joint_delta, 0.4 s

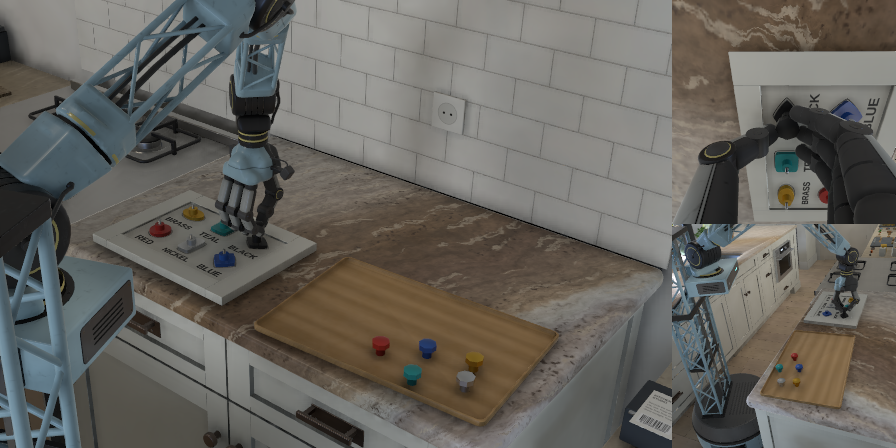R joints 31 57 37 95 -46 45 -127, 767 -72 982, 0 0 -100, -91 42 0, 21, tips 0 -19 174, 30 16 175, 0 26 178, -30 29 178. Torso joints 679. Camera -863 -718 1913, 85 25 -47, 29 -96 2

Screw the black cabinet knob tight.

R494498491498511497536485t500529483i500485493m500481493r500500500
